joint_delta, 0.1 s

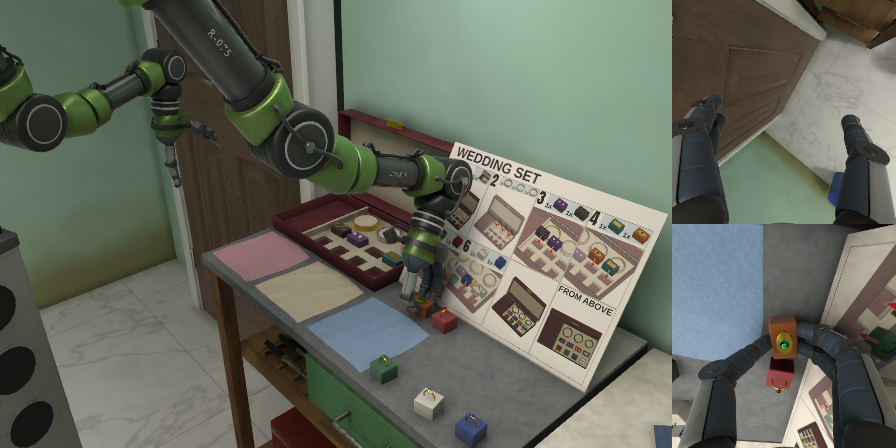R joints 25 26 44 -12 -108 -17, 471 -427 829, 0 0 -100, 99 -13 0, 23, tips 0 -20 145, 12 20 146, -12 20 147. L joints 0 14 85 0 -110 0, 597 220 955, 48 0 -88, -88 0 -48, 126, tips 0 75 145, 12 -74 147, -12 -74 147. Torso joints 784. Camera -424 -798 1514, 75 46 -47, 51 -86 -4

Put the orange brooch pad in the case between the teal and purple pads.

R500481553497471491485t500511496i500491497m500490497
